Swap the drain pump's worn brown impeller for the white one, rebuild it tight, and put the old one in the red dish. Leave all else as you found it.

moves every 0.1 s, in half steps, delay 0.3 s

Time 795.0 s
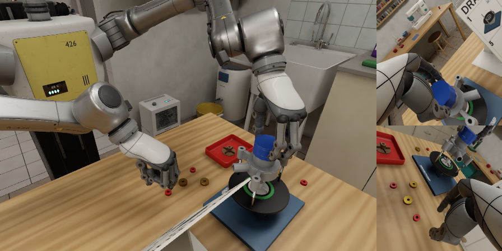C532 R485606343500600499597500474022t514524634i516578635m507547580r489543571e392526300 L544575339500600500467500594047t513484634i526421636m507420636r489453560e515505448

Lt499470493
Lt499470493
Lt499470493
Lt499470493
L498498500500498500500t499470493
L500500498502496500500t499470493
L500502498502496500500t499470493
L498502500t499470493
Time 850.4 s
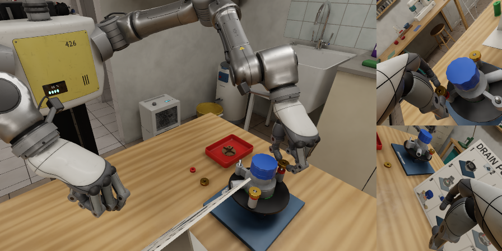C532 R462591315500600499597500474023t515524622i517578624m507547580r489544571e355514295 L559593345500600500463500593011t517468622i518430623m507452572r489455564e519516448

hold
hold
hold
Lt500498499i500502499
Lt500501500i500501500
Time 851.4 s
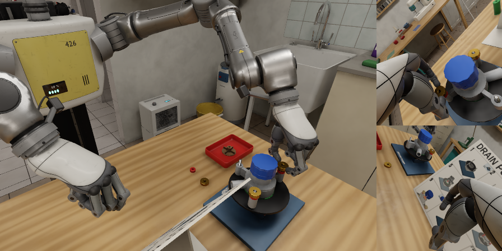C532 R462591315500600499597500474023t515524622i517578624m507547580r489544571e355514295 L559595345500600500463500593012t516469622i518429624m507452572r489455564e520517448

hold
Li500499500m500500503r500501503
Lm500501505r500501505
L498500502m500500506r500501506
L498506502i499500500m500500505
L505508505
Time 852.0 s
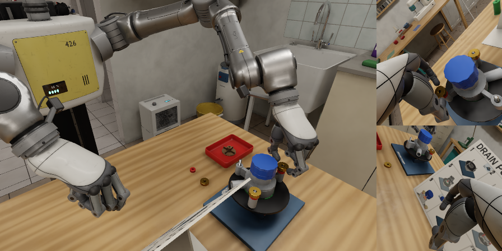C532 R462591315500600499597500474023t515524622i517578624m507547580r489544571e355514295 L559595345500600500463500593017t516472622i518426624m507452573r489455564e520517448

L519504510r500500501
L521498512r500500501
L512496508
hold
hold
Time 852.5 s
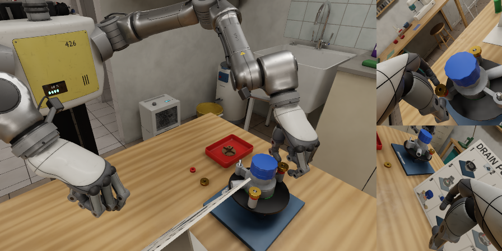C532 R462591315500600499597500474023t515524622i517578624m507547580r489544571e355514295 L561596346500600500463500593017t516472622i517426624m507453580r489456570e520518448

hold
hold
hold
L496498519
L491498533
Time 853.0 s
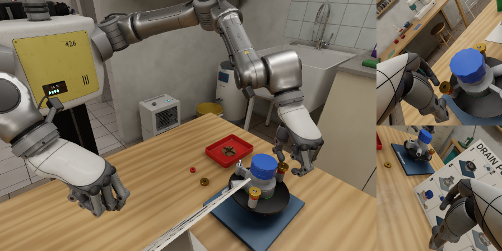C532 R462591315500600499597500474023t515524622i517578624m507547580r489544571e355514295 L563596347500600500463500593017t516472622i517426624m507453580r489456571e520519449

L478498519e498486511
L464498495e493488487
L453498483e492490481
L449500480i501507498e492492481
L474498463i502512497
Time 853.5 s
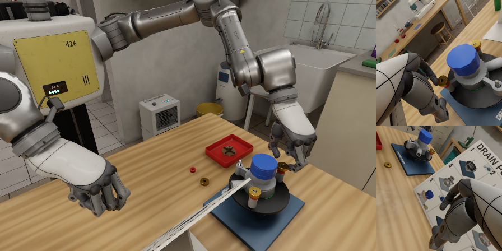C532 R462591315500600499597500474023t515524622i517578624m507547580r489544571e355514295 L561596350501600500463500593018t516472622i517423625m507453580r489456571e521516452

L509498449i502510497
L530500467i500502500
L537502500i500499501
L545498519i499498501
L550498522t502492499i500498500
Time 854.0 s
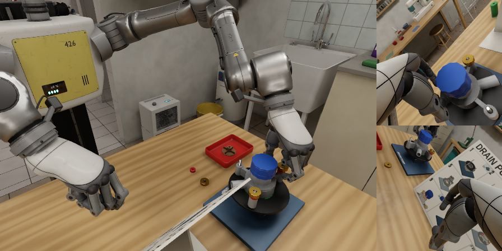C532 R461591315500600499597499474023t515524622i517578624m507547580r489544571e355514296 L556596341500600501463500593016t516472622i518429623m507453580r489456571e518517445

L521500539t502490499e509500523
L485500556t501494499e508472547
L461492539t500499500
L454494506t500502500
L454498485
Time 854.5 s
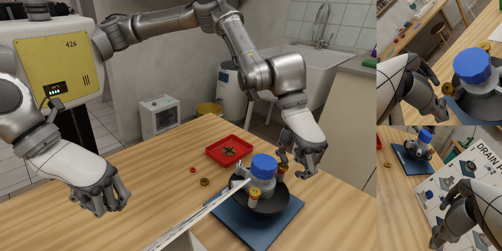C532 R462591315500600500597500474023t515524622i517578624m507547580r489544571e355514296 L564597347500600500463500593016t516471622i518426623m507453580r489456571e520520447

L451500480i502509498
L476500464i502513498
L509498449i501510498
L529502465i500501500
L536502498i500498500
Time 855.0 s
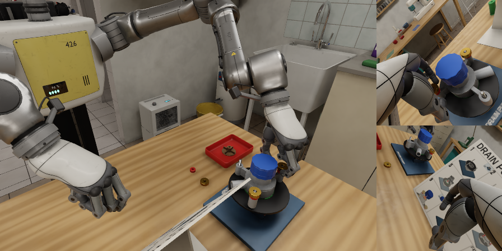C532 R462591315500600500597500474023t515524622i517578624m507547580r489544571e355514295 L554596346500600500463500593018t516472622i518424624m507453580r489456571e519514450

L545500519e505522497
L550498522t501492499e506522499
L521500539t502490499e509502525
L486498558t501493499e511476551
L464492540t500499500e504472536
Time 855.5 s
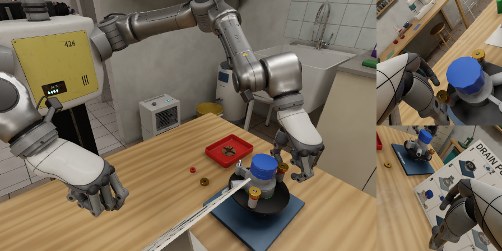C532 R462591315500600499597499474023t515524622i517578624m507547580r489544571e355514295 L562596343500600500463500593023t515478623i518427623m507453580r489456571e519520444

L454494504t500502500e496484499
L452500486i500501500e494494483
L448502478e493496479
L476500464i502512497e491514459
L509496449i502510497e490536437
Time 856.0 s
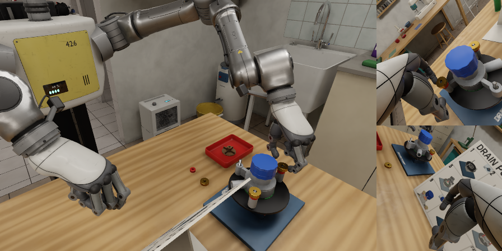C532 R462591315500600499597500474023t515524622i517578624m507547580r489544571e355514295 L559596349501600500462500593020t516471622i516417625m507453580r489456571e520515452

L527500465i500502499e496540452
L535504499i500499501e503530485
L545500519i499498501e509528502
L552498524t501493500e511530502
L523500540t502490499i500499500e510502527
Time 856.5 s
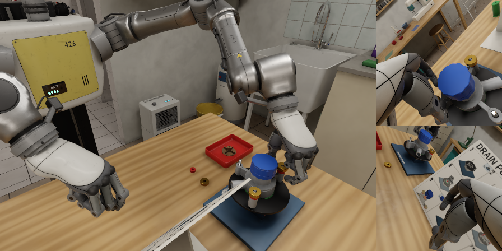C532 R462591315500600499597500474023t515524622i517578624m507547580r489544571e355514296 L557596340500600501463499593020t515477622i518428622m507453580r489456571e518518443

L485500556e510476549
L461494539t500499500e504472536
L454492506t500501500e496484501
L452500486e492492483
L451502480t500501500i502508498e491494479
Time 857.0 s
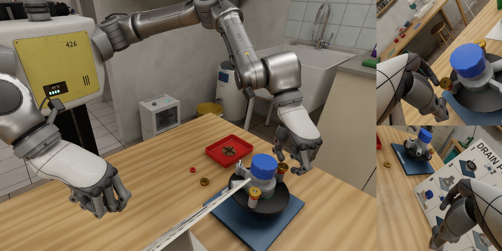C532 R462591315500600500597500474023t515524622i517578624m507547580r489544571e355514295 L562597350500600500463500593015t516471622i518426623m507453580r489456571e520518450

L478500466i502512497e491512459
L511496448i501510498
L527500465i500502500
L535504499i500498501
L545498519
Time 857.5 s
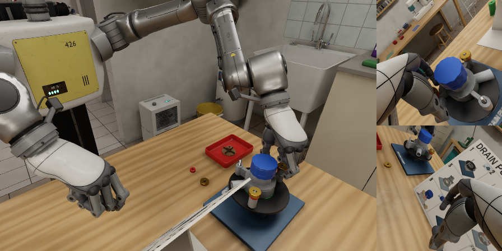C532 R461591315500600499597499474023t515524622i517578624m507547580r489544571e355514295 L555596343500600500463500593016t516472622i518427623m507453580r489456571e519514448

L552500522t501493500
L525502521t502490499
L493500526t501493499
L482494522t500499500
L489494515
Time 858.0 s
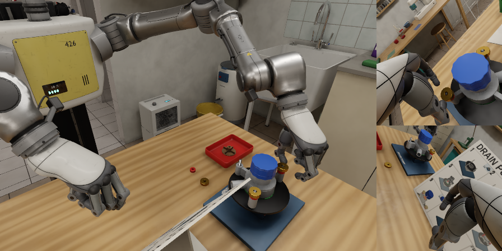C532 R462591315500600499597500474023t515524622i517578624m507547580r489544571e355514295 L565597344500600500463500593018t516474623i518426624m507453580r489456571e519521444

Lt500502500
hold
hold
hold
L494496520e501494506
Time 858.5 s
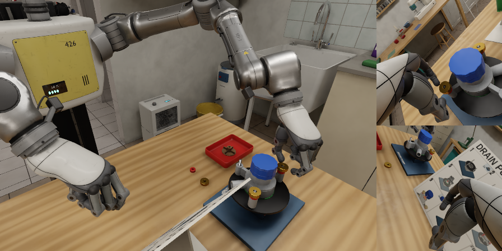C532 R462591315500600499597500474023t515524622i517578624m507547580r489544571e355514295 L563596347500600500463500593016t516472622i518426624m507453580r489456571e520519448

L491496533e502488520
L479496519e500488508
L464500495e494490491
L453500483i500502499
L449500480i501507498
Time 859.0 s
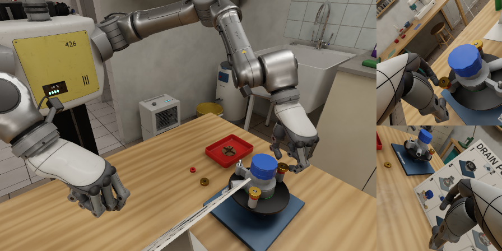C532 R462591315500600499597500474023t515524622i517578624m507547580r489544571e355514295 L562596350501600500463500593017t516472622i518425624m507453580r489456571e520516451

L476498464i502511498
L509496447i502510498
L530502467i500502500
L537504500i500499500
L547500519
